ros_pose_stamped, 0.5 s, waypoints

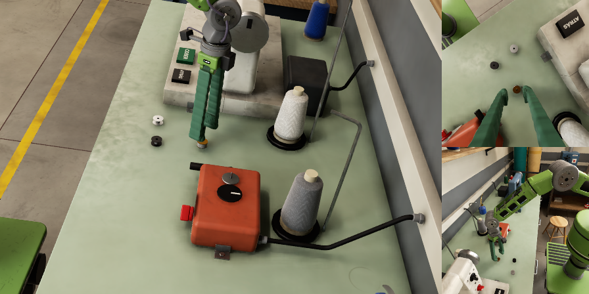R 293 -673 64, 0 0 -100, 90 -43 0, 46. Camera -837 -673 886, 79 -3 -61, 6 -99 13
pose: {position: {x: 0.2932, y: -0.6728, z: 0.0640}, orientation: {x: -0.845, y: -0.536, z: 0.002, w: 0.000}}
gripper: {position: 0.0462}

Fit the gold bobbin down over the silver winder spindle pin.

pose: {position: {x: 0.2982, y: -0.6738, z: 0.0426}, orientation: {x: -0.844, y: -0.536, z: 0.002, w: 0.001}}
